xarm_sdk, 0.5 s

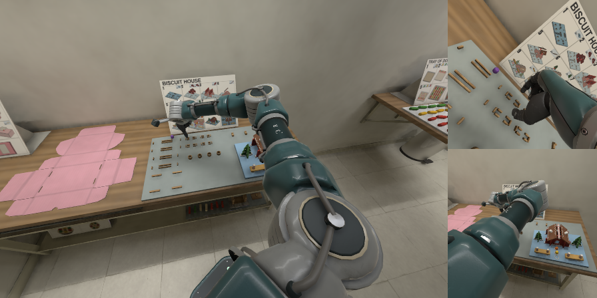R 680 -308 95, -4 -12 -99, 93 -37 1, 25, tips 15 19 125, 15 75 125, 6 43 74, -10 40 66, -22 39 60. Base. Head -43 49. Camera 111 -58 629, 48 -45 -75, -68 -73 0
arm.set_servo_cartesian([679.8, -308.0, 94.6, 179.6, 7.1, 68.2])
arm.set_gripper_position(220)
arm.move_thumb(15.3, 19.1, 124.7)
arm.move_index(15.3, 74.7, 125.3)
arm.move_middle(6.4, 43.1, 73.8)
arm.move_ring(-10.1, 40.3, 65.9)
arm.move_little(-21.7, 38.7, 59.9)
base.move(0.0, 0.0, 0.0)
head.move(-43.0, 48.7)

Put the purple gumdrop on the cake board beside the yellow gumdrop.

arm.set_servo_cartesian([771.4, -267.4, 65.5, 180.0, 8.1, 85.8])
arm.set_gripper_position(218)
arm.move_thumb(15.5, 19.0, 124.7)
arm.move_index(15.3, 74.8, 125.2)
arm.move_middle(6.4, 43.2, 73.8)
arm.move_ring(-10.2, 40.2, 65.9)
arm.move_little(-21.4, 38.7, 59.9)
head.move(-42.9, 48.7)
